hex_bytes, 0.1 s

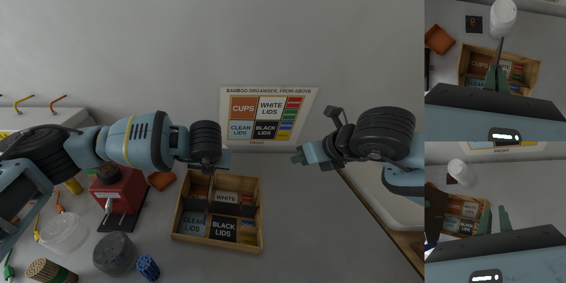R 255 323 331, -13 82 56, 97 0 23, 17. L 1 386 357, 7 88 48, 99 0 -15, 4. Base. Head 1 38. Camera 608, 0 62 79, 100 0 0

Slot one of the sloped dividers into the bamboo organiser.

800800800800800800D947E77FF84A80D8017E7F73800800800800800
